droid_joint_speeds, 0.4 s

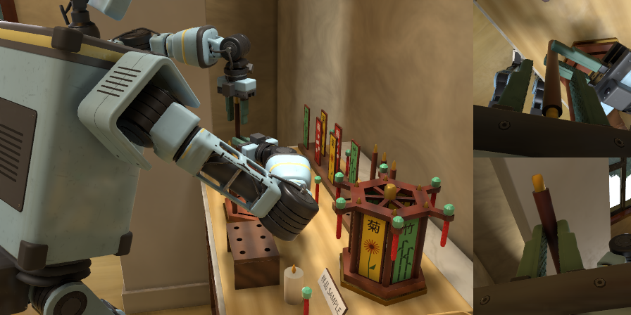R joints 54 46 -53 100 147 -34 86, 495 -86 178, 25 97 0, -97 25 0, 13. L joints 117 -3 -90 69 -84 91 -107, 498 -80 246, 0 0 -100, 0 -100 0, 42. Torso joints 452. Base. Camera -462 -937 683, 68 61 -40, 66 -75 -3

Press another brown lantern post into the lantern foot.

[0.00, 0.00, 0.00, 0.00, 0.00, 0.00, 0.00, 1.00, 0.00, -0.02, 0.00, -0.03, 0.01, 0.02, -0.01, 0.98, 0.000, 0.000, 0.000, 0.000]
